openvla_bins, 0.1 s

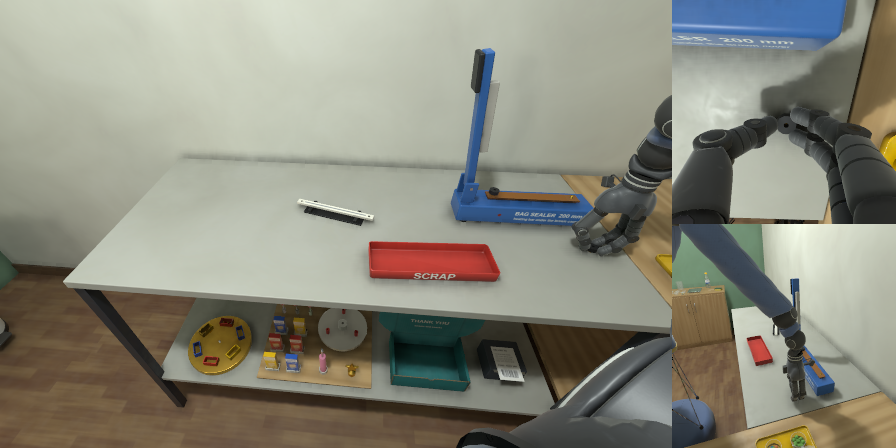R 657 51 803, 0 76 65, 99 7 -9, 14, tips 0 -19 176, 15 17 178, -15 17 178. Camera 590, 0 -76 -65

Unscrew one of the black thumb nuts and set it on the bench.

128 128 128 128 128 128 28 128 127 128 128 129 128 128 129 128
